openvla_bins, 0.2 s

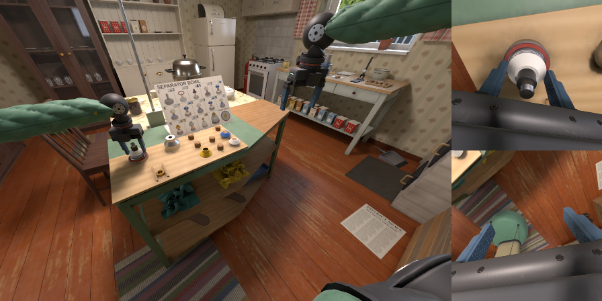R 264 -166 551, 0 79 62, 97 -14 18, 110. L -409 0 683, 0 79 62, 97 -14 18, 59. Camera 1263, 0 -79 -62

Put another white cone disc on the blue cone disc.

128 128 128 128 128 128 255 128 128 128 128 128 128 123
